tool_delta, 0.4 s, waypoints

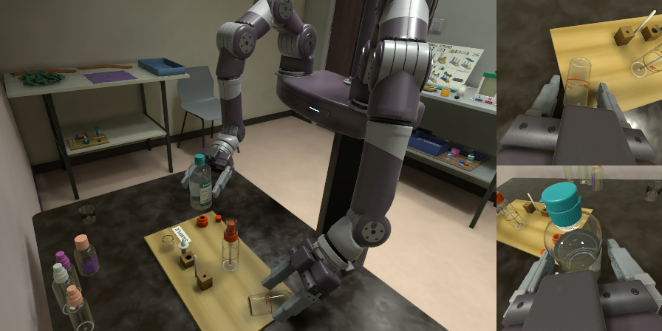R -115 474 726, -37 42 -83, -91 0 41, 90. L 73 503 391, -69 71 -16, -22 0 97, 62. Base. Camera 537, 2 48 88, 100 -4 0

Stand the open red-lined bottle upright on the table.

R500500500500500500495 L499500501500500500495 B500500500
